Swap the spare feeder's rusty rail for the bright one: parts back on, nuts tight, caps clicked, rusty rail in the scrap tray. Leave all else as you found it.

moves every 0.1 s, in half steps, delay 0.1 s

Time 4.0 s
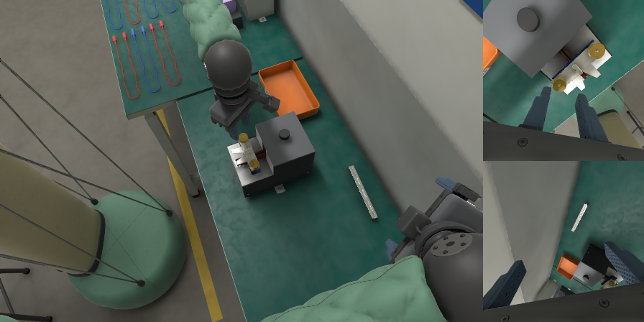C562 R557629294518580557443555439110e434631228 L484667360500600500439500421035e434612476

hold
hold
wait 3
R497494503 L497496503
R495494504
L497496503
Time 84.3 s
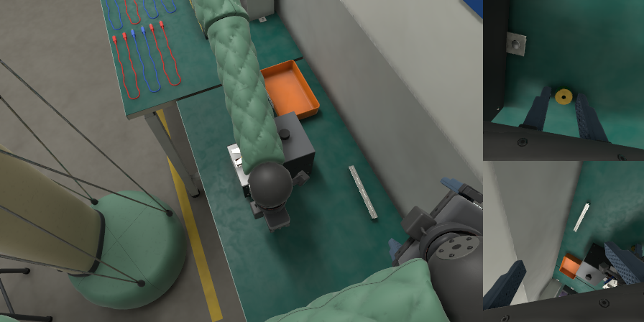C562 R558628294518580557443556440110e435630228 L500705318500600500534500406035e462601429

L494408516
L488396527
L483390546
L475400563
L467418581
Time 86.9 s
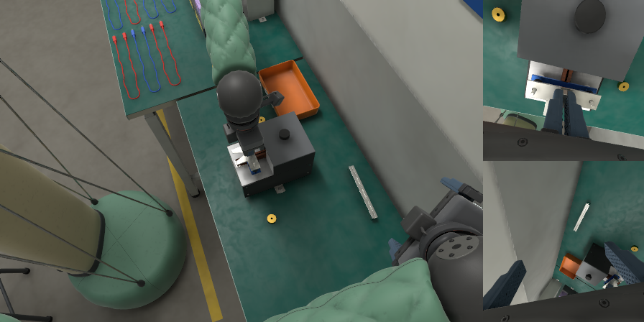C562 R558628294518580557443556440110e435630228 L488678352500600500534500406005e455584468

L495446509
L487446531
L476454562
L466478588
L462502601
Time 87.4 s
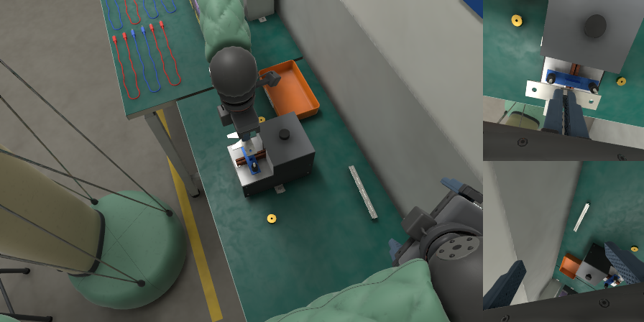C562 R558628294518580557443556440110e435630228 L486667358501600500534500406005e452578476

L462536599
L468562588501502502500
L474586567
L481596552e471538514
L484604535e482544499
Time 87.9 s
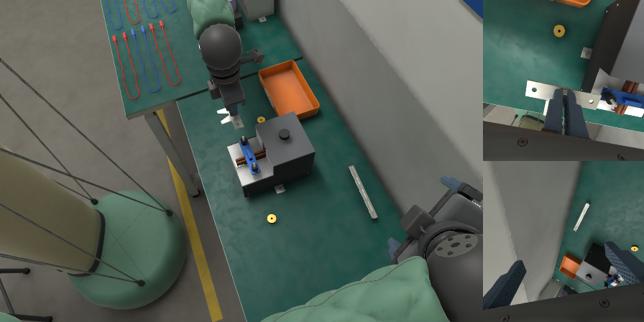C562 R558628294518580557443556440110e435630228 L478678381500600500533500406005e439580493

L490604522e490548487
L491592510e496546480
L494572507e500538478
L499546503e503526481
L500526500
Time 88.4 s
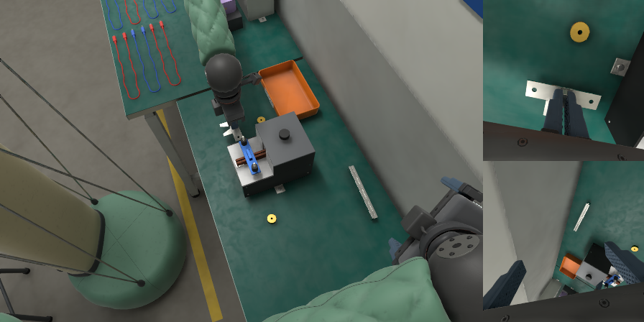C562 R558628294518580557443556440110e435630228 L476703387499600500533500406005e435590492

L499510498
hold
hold
L496498502500500500521
hold
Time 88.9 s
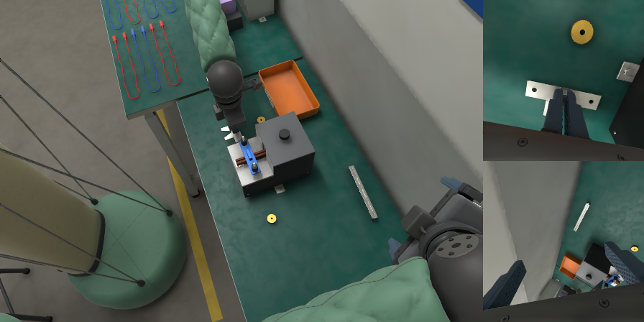C562 R558628294518580557443556440110e435630228 L476707387500600500533500406005e435592491

hold
hold
L498494501
L498482501
L497466499
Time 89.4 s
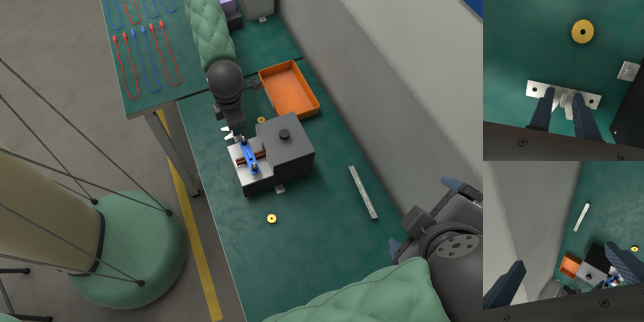C562 R558628294518580557443556440110e435630228 L476706387500600500533500406026e435592491

L498442496
L502422488
L508408477
L512402462
L517404447500500500500
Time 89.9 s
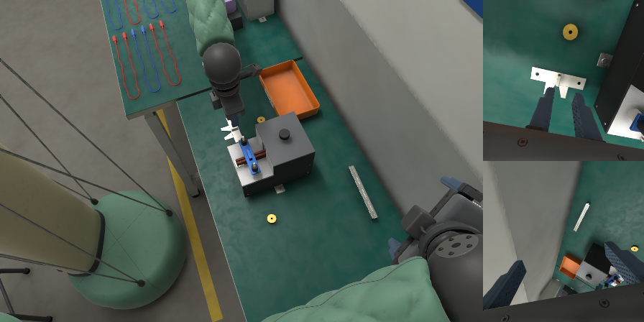C562 R558628294518580557443556440110e435630228 L477689384500600500533500406026e436585493

L522414434e551470457
L522430428
L525450431
L520478439
L512510458
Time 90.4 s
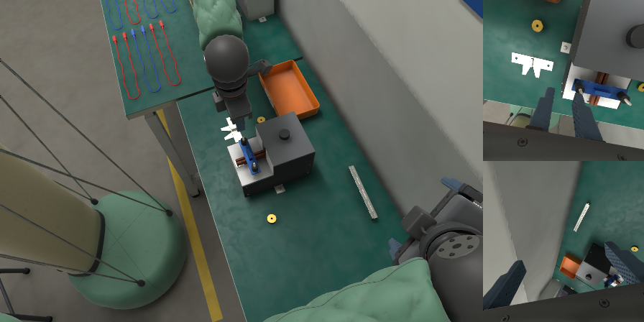C562 R558628294518580557443556440110e435630228 L483671367500600500533500406026e447579484

L504538474
L502552490
L499548498
L499532503
L497514503
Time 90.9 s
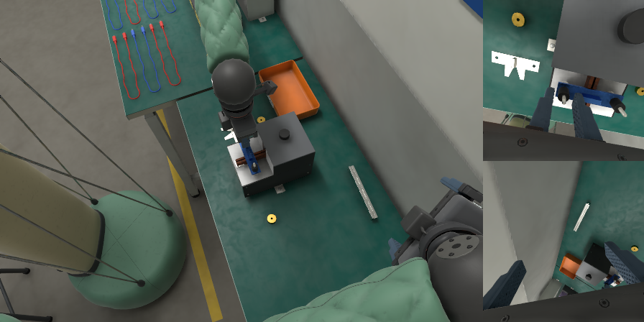C562 R558628294518580557443556440110e435630228 L485681362500600500533500406026e450584476

hold
hold
L498496501
L498496501500500500474
hold
hold
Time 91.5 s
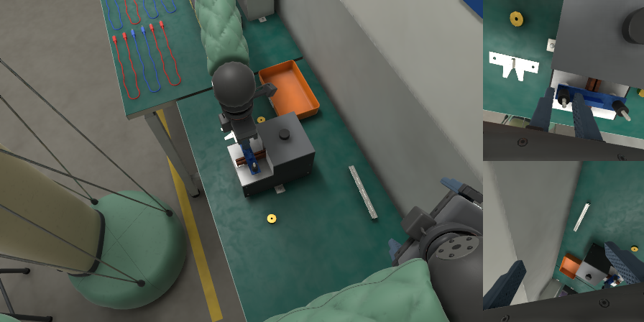C562 R558628294518580557443556440110e435630228 L485682362500600500533500406025e450585476

hold
L498494501
L498482501
L498466501
L497450503
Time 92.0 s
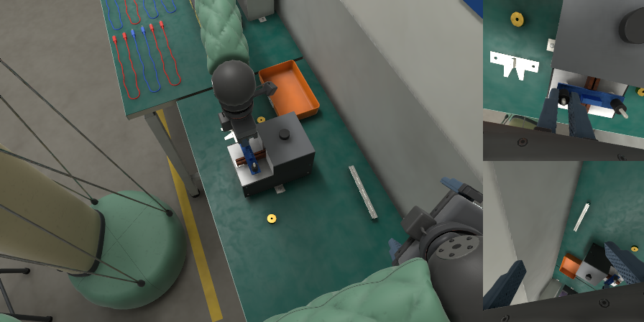C562 R558628294518580557443556440110e435630228 L485680361500600500533500406015e450585476

L495444504
L492452506
L483470512
L469498524
L455526537
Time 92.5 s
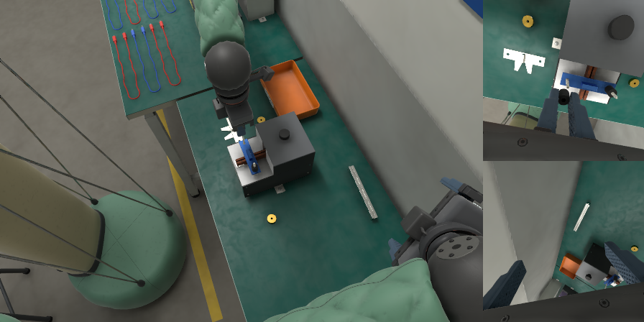C562 R558628294518580557443556440110e435630228 L483670363500600500533500406015e450579479

L441552545
L433568548
L432580550
L440582547e463534525
L444586543e465536519
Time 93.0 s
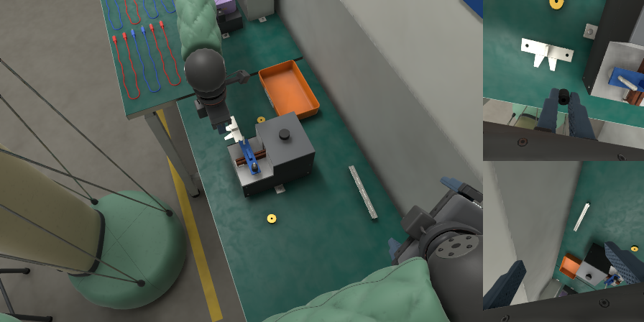C562 R558628294518580557443556440110e435630228 L468686375500600500533500406015e440586488

L453580533e472536510
L470568521e483532501
L483554512
L494534502
L498518501
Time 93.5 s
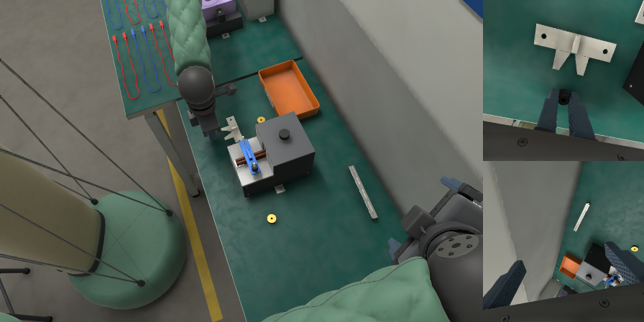C562 R558628294518580557443556440110e435630228 L460704381500600500533500406015e433594491

L498506501
hold
hold
hold
L498498501
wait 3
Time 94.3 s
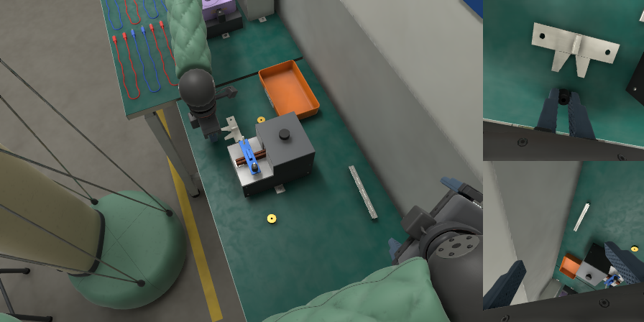C562 R558628294518580557443556440110e435630228 L460706381500600500533500406015e433595491

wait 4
L498498501500500500511
hold
hold
hold
L498496501
L498486501
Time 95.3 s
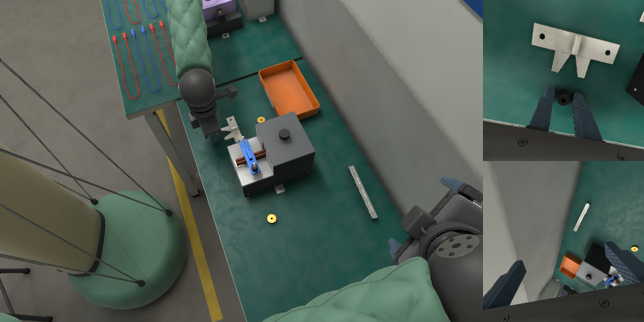C562 R558628294518580557443556440110e435630228 L460706381500600500533500406026e433595491

L498472501499500498500
L500454496
L507436491
L521422474
L536414457
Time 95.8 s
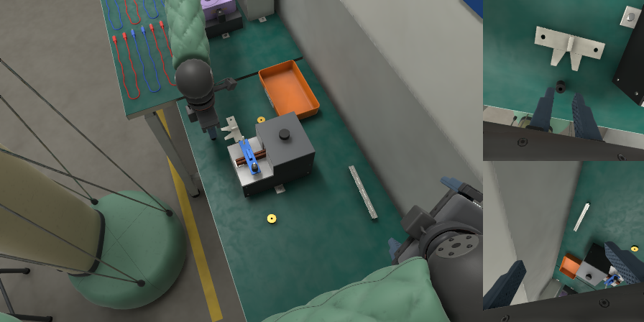C562 R558628294518580557443556440110e435630228 L461695380501600500534500406026e434591492

L546416439
L554420432
L558428427
L564430425
L566442420e562478421
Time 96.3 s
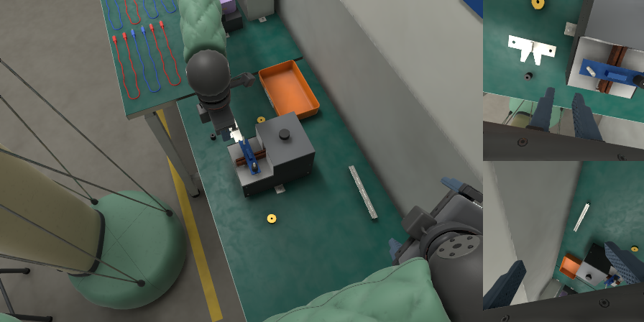C562 R558628294518580557443556440110e435630228 L475675363500600500533500406026e446584482

L566456420
L559482425
L549510440
L532540463
L514558483
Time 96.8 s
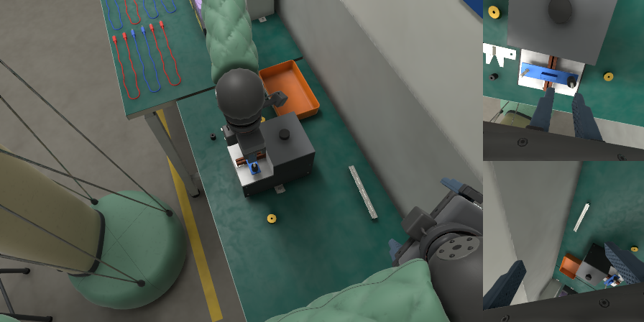C562 R558628293518580557443556440110e435630228 L490671344500600500533500406026e458582464

L503558497
L498544501
L498524501
hold
hold
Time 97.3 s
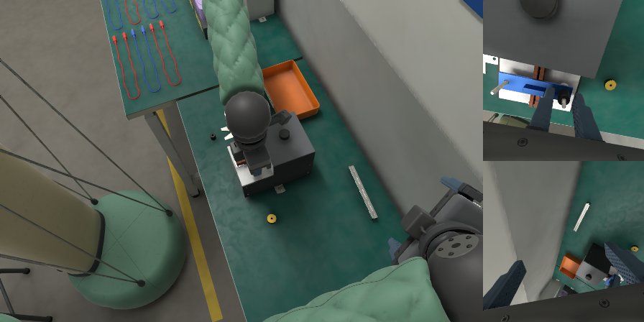C562 R558628294518580557443556440110e435630228 L492682343500600500533500406026e458588459

hold
L497498503500500500474
hold
hold
hold
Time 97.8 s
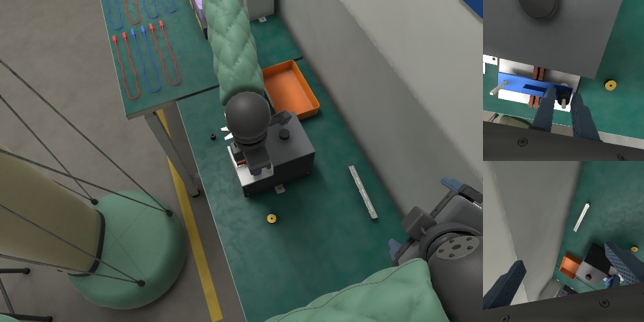C562 R558628294518580557443556440110e435630228 L492682343500600500533500406015e458588459

L498496501
L498486501
L498472501
L498456501
L496444502
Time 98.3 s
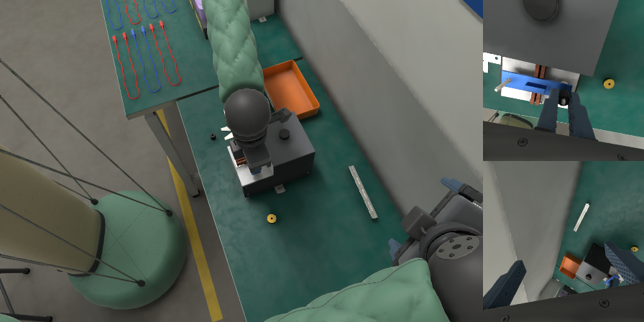C562 R558628294518580557443556440110e435630228 L492679343500600500534500406015e458587459

L497448499
L497462493
L497486473
L498510453
L496538434
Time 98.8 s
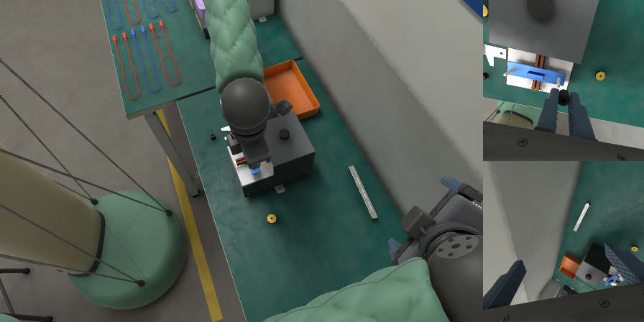C562 R558628294518580557443556440110e435630228 L491671339500600500533500406015e460583459

L496558424
L493572423
L494578429
L495582441
L496588454
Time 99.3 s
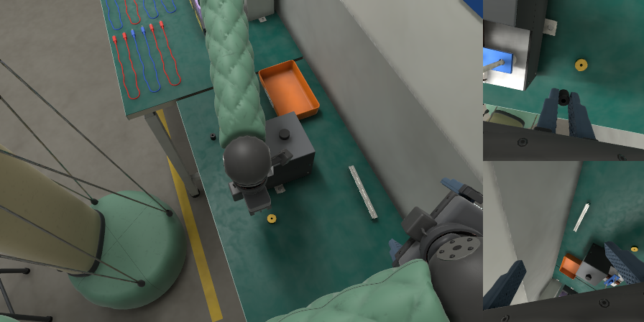C562 R558628293518580557443556440110e435630228 L491689320500600500534500406015e463593439

L497578473
L497562488
L499538498
L499522503
L496510502
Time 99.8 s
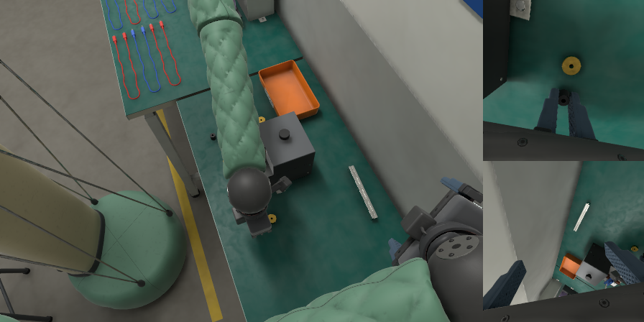C562 R558628294518580557443556440110e435630228 L491705314500600500533500406015e460603429

hold
hold
L498498501500498500523
hold
L498498501500500500500
